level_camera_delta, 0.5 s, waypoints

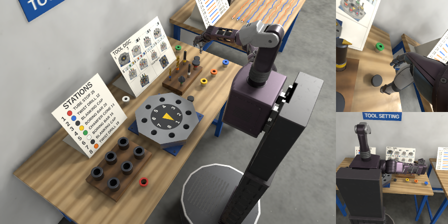R 198 1114 1372, 0 100 -1, -39 1 92, 60, tips 13 3 105, 20 76 106, 5 75 105, -8 33 56, -17 33 50. Base. Camera 1997, 1 79 61, 100 -1 0

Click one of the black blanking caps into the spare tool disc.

R500552500501499500501t500499500i500500500m500500500r500501500l500500500 B500500500
